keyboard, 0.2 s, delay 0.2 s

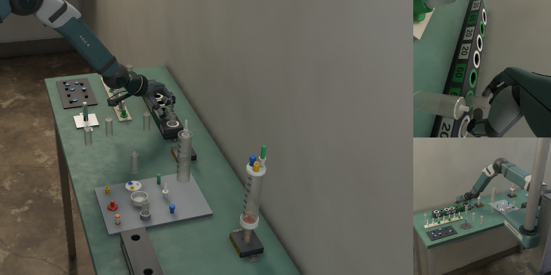R -57 925 1516, 65 74 -17, 31 -5 95, 15, tips 18 26 106, 17 68 108, 6 43 71. Base. Camera 980, 3 56 83, 100 -6 0

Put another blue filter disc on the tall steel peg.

> a12 r16 s24 i2 e3 j1 x2
